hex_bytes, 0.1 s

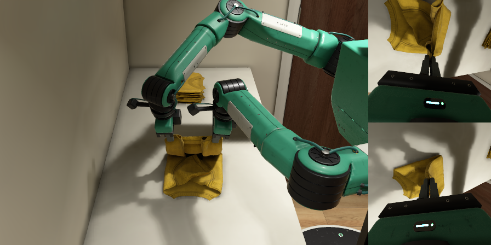R -47 709 1016, 11 93 34, 5 -35 94, 5. L 91 708 1006, -12 93 35, 5 -34 94, 4. Base. Camera 862, 0 54 84, 100 1 0

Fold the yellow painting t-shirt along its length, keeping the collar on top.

7FE7918147D8807806F437FD79581D7CE7F67F6F53800800800
